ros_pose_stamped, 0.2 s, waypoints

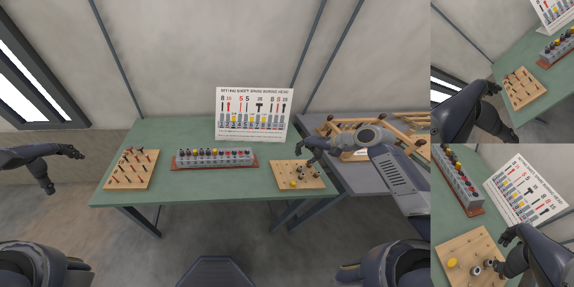R 507 -392 123, 0 1 -100, 88 47 1, 36, tips 15 21 124, 23 72 125, 6 72 125, -10 40 66, -21 39 60. L 349 437 255, 0 0 -100, -100 0 0, 96, tips 15 12 123, 21 -106 124, 4 -106 125, -13 -107 122, -28 -104 102. Base. Head 0 46. Camera 113 -1 615, 70 0 -72, 0 -100 0
right_pose: {position: {x: 0.5065, y: -0.3915, z: 0.1229}, orientation: {x: -0.516, y: -0.857, z: -0.005, w: 0.003}}
right_gripper: {position: 0.0359}
right_thumb: {thumb_x: 0.0152, thumb_y: 0.0211, thumb_z: 0.1243}
right_index: {index_x: 0.0235, index_y: 0.0719, index_z: 0.1251}
right_middle: {middle_x: 0.0064, middle_y: 0.0723, middle_z: 0.1248}
right_ring: {ring_x: -0.0098, ring_y: 0.0401, ring_z: 0.0657}
right_little: {little_x: -0.0214, little_y: 0.0386, little_z: 0.0600}
left_pose: {position: {x: 0.3487, y: 0.4372, z: 0.2550}, orientation: {x: 0.707, y: -0.707, z: -0.001, w: 0.001}}
left_gripper: {position: 0.0960}
left_thumb: {thumb_x: 0.0150, thumb_y: 0.0120, thumb_z: 0.1231}
left_index: {index_x: 0.0211, index_y: -0.1057, index_z: 0.1242}
left_middle: {middle_x: 0.0040, middle_y: -0.1062, middle_z: 0.1253}
left_ring: {ring_x: -0.0126, ring_y: -0.1069, ring_z: 0.1215}
left_little: {little_x: -0.0281, little_y: -0.1044, little_z: 0.1022}
base: {forward: 0.0000, left: 0.0000, turn_left: 0.000}
head: {pan: -0.003, tilt: 0.798}

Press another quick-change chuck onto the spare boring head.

right_pose: {position: {x: 0.5035, y: -0.4068, z: 0.1002}, orientation: {x: -0.515, y: -0.857, z: -0.002, w: 0.002}}
right_gripper: {position: 0.0371}
right_thumb: {thumb_x: 0.0152, thumb_y: 0.0212, thumb_z: 0.1243}
right_index: {index_x: 0.0234, index_y: 0.0719, index_z: 0.1251}
right_middle: {middle_x: 0.0064, middle_y: 0.0724, middle_z: 0.1247}
right_ring: {ring_x: -0.0099, ring_y: 0.0401, ring_z: 0.0657}
right_little: {little_x: -0.0211, little_y: 0.0386, little_z: 0.0601}
left_pose: {position: {x: 0.3489, y: 0.4382, z: 0.2544}, orientation: {x: 0.707, y: -0.707, z: -0.001, w: 0.000}}
base: {forward: 0.0000, left: 0.0001, turn_left: 0.000}
head: {pan: -0.014, tilt: 0.806}
